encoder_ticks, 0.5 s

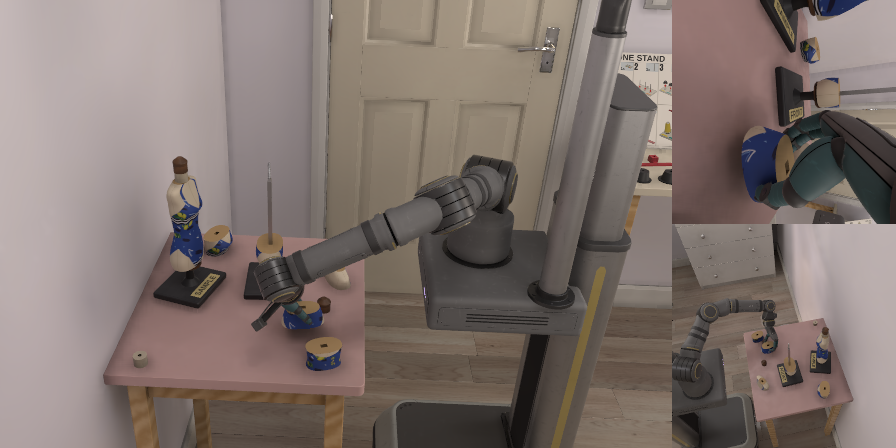R joints 111 -71 125 72 15 86 74, 424 172 790, -47 -23 -85, 44 -90 0, 45, tips 12 9 104, 20 70 105, 6 65 105. Torso joints 483. Base. Camera 343 1286 1627, 1 -87 -50, -100 -3 3
3310,1237,3469,2868,2214,3028,2896,45,12,9,104,20,70,105,6,65,105,483,0,0,2048

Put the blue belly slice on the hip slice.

3126,1499,3324,3139,2010,2840,2653,31,14,32,100,19,57,104,5,54,102,484,0,0,2048
